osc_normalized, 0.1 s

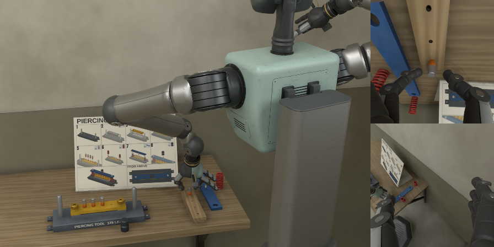R 412 -347 631, 71 34 -62, 52 -85 13, 126, tips 0 -75 145, 23 74 147, 0 74 147, -23 74 147. L 423 98 61, 33 -12 -94, 36 93 1, 35, tips 0 28 145, 23 -102 129, 0 -25 147, -23 -102 129. Base. Camera -1102 933 1106, 81 -43 -41, -47 -88 1

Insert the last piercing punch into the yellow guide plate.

[0.000, 0.000, 0.000, 0.000, 0.000, 0.000, -1.00, 0.000, 0.000, 0.000, 0.000, 0.000, 0.000, 0.000, 0.000, 0.000, 0.000, 0.000, 0.000, 0.001, 0.003, -0.008, 0.000, 0.000, 0.000, 0.60, 0.000, -0.015, -0.001, 0.000, 0.000, 0.000, 0.000, 0.012, 0.000, 0.000, 0.000, 0.000, 0.000, 0.000, 0.000]
